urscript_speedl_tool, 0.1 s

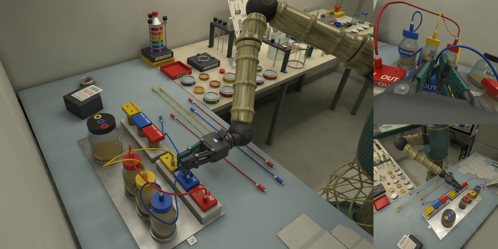R -1 621 591, -82 1 -57, -57 -1 82, 11. Camera 737, 1 63 78, 100 -1 0

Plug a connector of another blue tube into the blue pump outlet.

speedl(in_tool([-0.039, 0.003, 0.001, 0.00, 0.00, 0.00]), a=5)
rq_move(254)
